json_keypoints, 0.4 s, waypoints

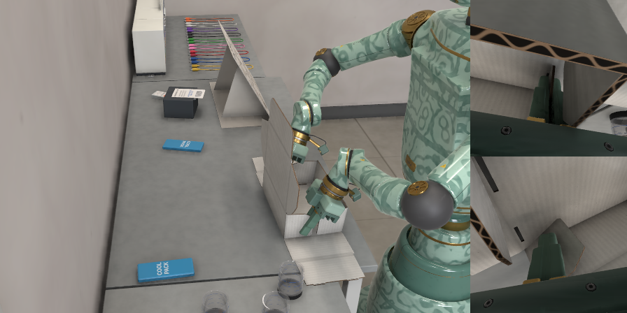R 494 -74 40, 42 38 -83, -16 92 35, 0. L 464 124 25, 49 4 -87, -9 100 -1, 3. Base. Camera 759 1128 856, -10 -85 -51, -99 11 1
{"right": {"points": [443.7, -120.0, 138.7, 495.2, -83.6, 36.2, 492.1, -65.1, 43.1]}, "left": {"points": [405.8, 119.4, 129.9, 463.3, 135.4, 25.2, 465.3, 113.0, 25.4]}, "base": [0.0, 0.0, 0.000]}

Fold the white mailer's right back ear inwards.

{"right": {"points": [456.7, -106.4, 139.8, 509.2, -72.4, 36.9, 506.2, -53.5, 43.6]}, "left": {"points": [404.8, 120.2, 121.2, 462.8, 134.7, 16.7, 464.6, 114.8, 16.9]}}
